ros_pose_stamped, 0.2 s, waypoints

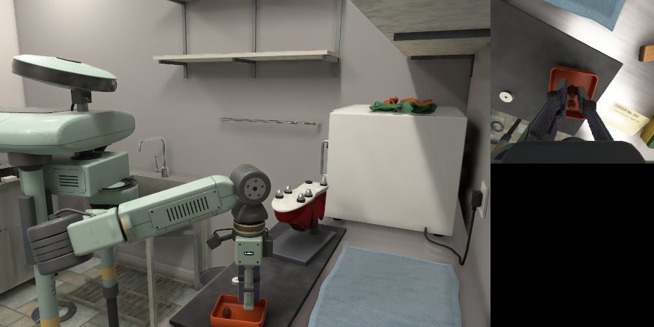R 647 -205 972, 0 1 -100, 17 -98 -1, 16. Base. Camera 779 -895 1406, -19 96 -21, 98 20 0
pose: {position: {x: 0.6472, y: -0.2050, z: 0.9718}, orientation: {x: -0.996, y: -0.087, z: 0.000, w: 0.003}}
gripper: {position: 0.0162}
base: {forward: 0.0000, left: 0.0000, turn_left: 0.000}

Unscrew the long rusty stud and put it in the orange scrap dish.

pose: {position: {x: 0.6472, y: -0.2050, z: 0.9658}, orientation: {x: -0.996, y: -0.090, z: 0.000, w: 0.003}}
gripper: {position: 0.0000}
base: {forward: -0.0006, left: 0.0000, turn_left: 0.000}
